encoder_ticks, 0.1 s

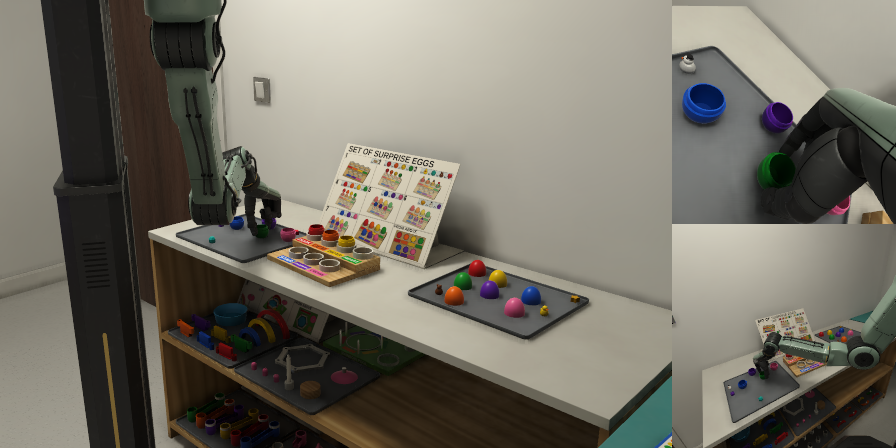R joints -75 17 83 -20 -69 33, 279 580 798, 0 0 -100, 72 70 0, 26, tips 20 24 149, 20 85 150, 8 52 90, -13 48 80. Torso joints 668. Camera 45 -1455 1468, 21 93 -31, 97 -23 -1
1189,2240,2995,1824,1267,2427,26,20,24,149,20,85,150,8,52,90,-13,48,80,668

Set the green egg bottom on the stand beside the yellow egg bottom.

1189,2240,2995,1824,1267,2427,11,19,27,149,21,80,150,8,52,89,-13,48,79,668
